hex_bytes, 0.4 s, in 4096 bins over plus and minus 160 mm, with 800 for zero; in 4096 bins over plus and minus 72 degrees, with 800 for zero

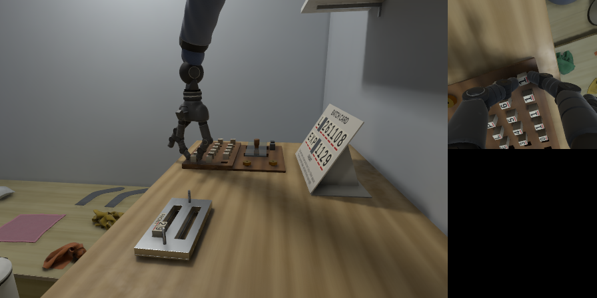R -102 275 928, 0 100 -1, -86 0 51, 63, tips 0 -18 177, 15 17 179, -15 118 160. Base. Camera 1122, 0 27 96, 100 1 0

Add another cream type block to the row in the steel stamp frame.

8057F9759800800800AF28008057F2800800800800800800800800800
